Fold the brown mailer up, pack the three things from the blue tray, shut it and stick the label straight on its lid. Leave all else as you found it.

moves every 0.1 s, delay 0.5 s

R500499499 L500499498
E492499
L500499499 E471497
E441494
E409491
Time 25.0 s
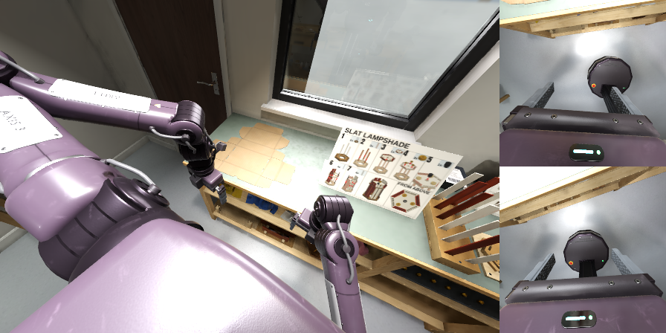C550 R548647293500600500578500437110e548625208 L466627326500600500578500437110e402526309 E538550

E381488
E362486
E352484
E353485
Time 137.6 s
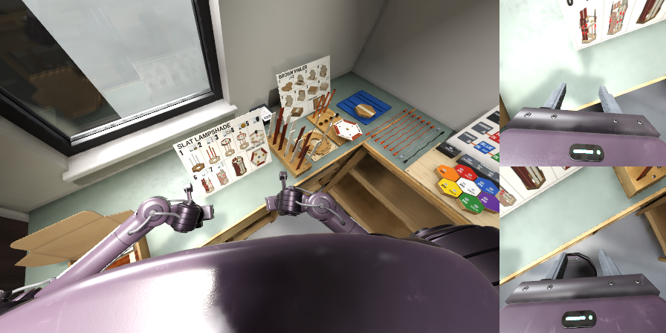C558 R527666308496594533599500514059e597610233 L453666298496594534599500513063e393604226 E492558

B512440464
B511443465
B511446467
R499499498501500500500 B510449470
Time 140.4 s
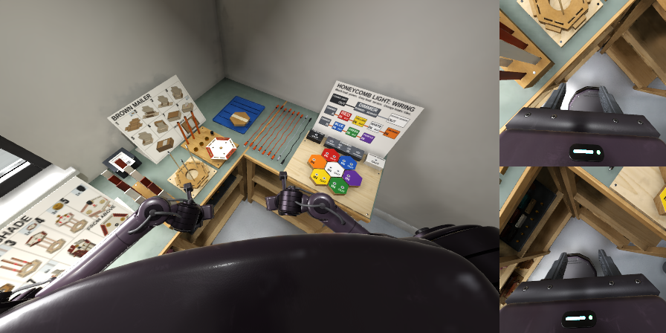C558 R527666309495594534599500514059e597609235 L453666299495594534599500513063e393604228 E492558

B554487496
B552488496
B548488496
B544489496
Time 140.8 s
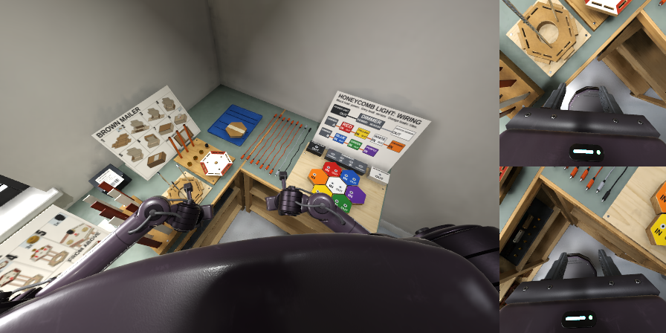C558 R527666309495594534599500514059e597609234 L453666299495594534599500513063e393604227 E492558

B539490497
B534492498
B527493498
B520495498
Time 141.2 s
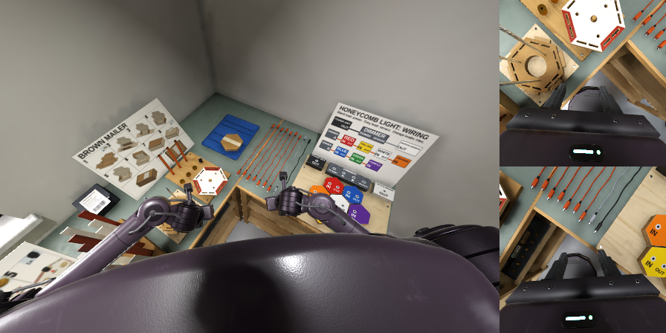C558 R527666308495594534599500514059e598609236 L453666298495594534599500513063e393604229 E492558

B514497499
B507499500
hold
hold
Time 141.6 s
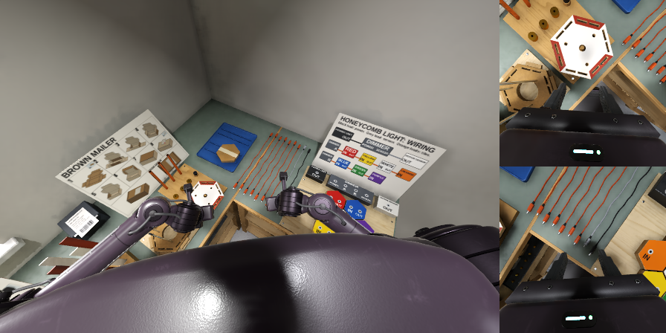C558 R527666308495594534599500514059e598609234 L453666298495594534599500513063e392604226 E492558

hold
hold
hold
R491505524501501500500 L495505527501501500497
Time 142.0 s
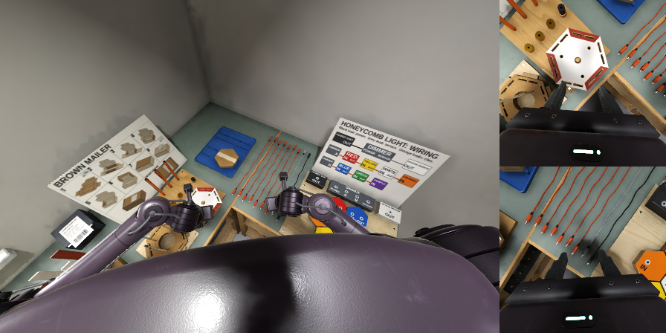C558 R527666308495594534599500514059e598609233 L453666298495594534599500513063e392604226 E492558

R481510548502502500500 L491510553502502500500
R476512558502502500500 L489512564502502500507
R476512557502502500500 L488512565502503500500e508500537
R477511556503503501500 L489511563503503500500e508497538
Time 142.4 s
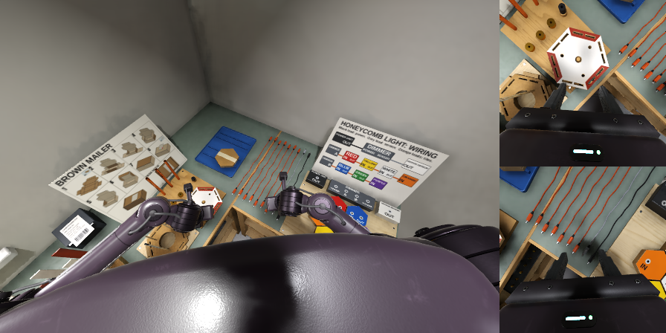C558 R527666309495594534599500514059e598609235 L453666299495594534599500513063e393604227 E492558

R478510555503503501500 L490510561504502500500e511497538
R479510554503502500500 L490510561503502500500e514497539
R478510555503502500500 L489510562503503500500
R478511557503502501500 L489511563503503500500
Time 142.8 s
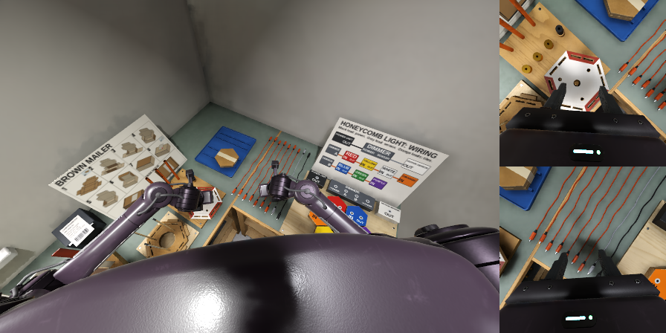C558 R520670326496593536599500511059e587616246 L450670317496593535599500511060e396607237 E492558

R478510556503502501500 L490511562503503500500
R480509550502502501500 L491509556503502500500
R483508543502502500500 L492507549503502500500
R487506533502502500500 L494505538
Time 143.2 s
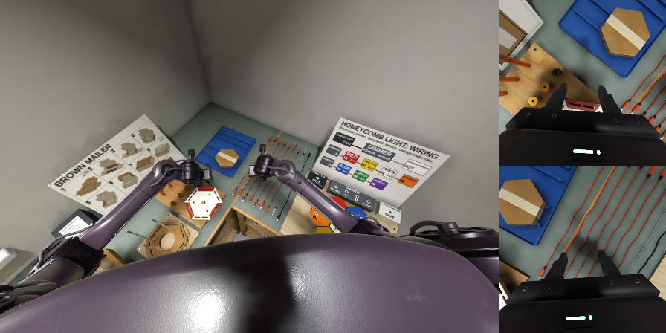C558 R510675350498592539600499507059e574617266 L445675345497592539600500508060e401605253 E492558

R494501516 L497501518
R500499503 L500499502
L501498497501500501500
hold
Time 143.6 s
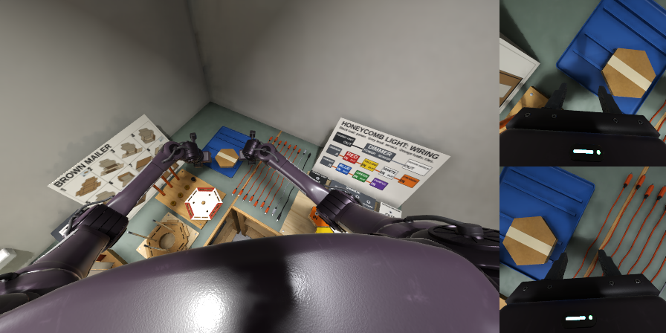C558 R500680374498591542600500504059e558611283 L440681371499591542600500504060e412601270 E492558

hold
hold
hold
hold
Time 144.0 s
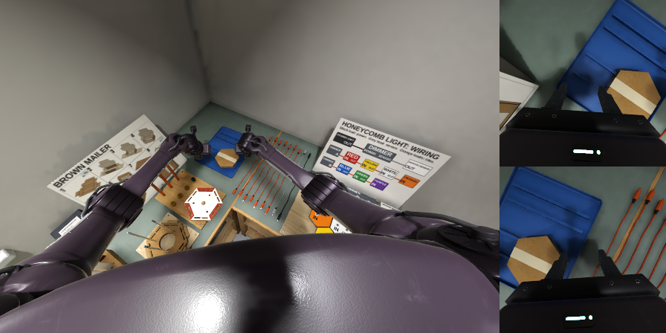C558 R497682383499590543600500502059e550606290 L439682382499590543600500503060e420597278 E492558

R502498498
L500499497
R501499499
hold
